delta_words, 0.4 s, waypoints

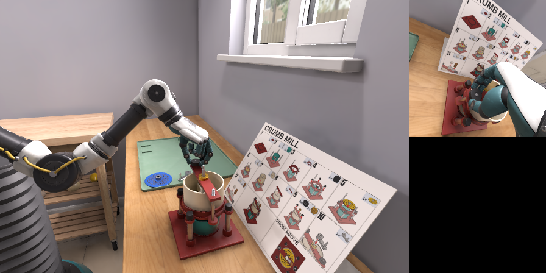R -25 300 583, 0 100 1, 100 0 -8, 20, tips 15 29 124, 24 63 125, 6 65 125, -10 40 59, -21 40 53. Base. Camera 490, 0 36 93, 100 -1 0

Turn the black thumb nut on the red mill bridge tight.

R down 1 cw 47 close 14t501507498i499496499m500495498r499502498l500502498 B500500500
